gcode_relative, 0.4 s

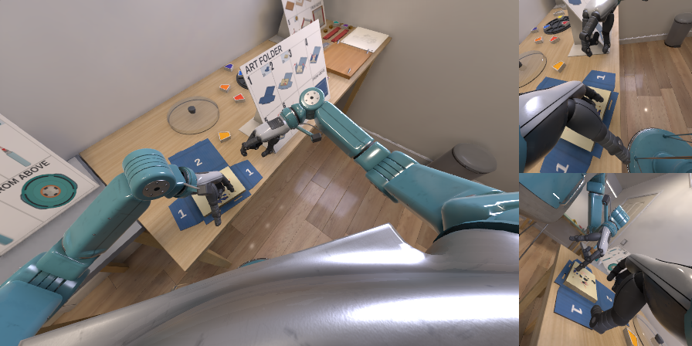R 461 -92 84, -8 50 -86, -14 85 51, 37, tips 15 11 114, 15 82 114, 6 44 74. L 335 25 67, -45 -20 -87, -84 42 34, 72, tips 15 12 123, 16 -106 124, 6 -43 74. Base. Camera 141 -19 526, 49 -14 -86, -27 -96 0

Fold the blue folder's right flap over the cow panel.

T1 G91 G1 X0.0 Y0.0 Z0.0 A0.0 B0.0 C0.0 S37.9
T2 G91 G1 X4.1 Y32.9 Z18.9 A-14.4 B-13.9 C-11.5 S71.7
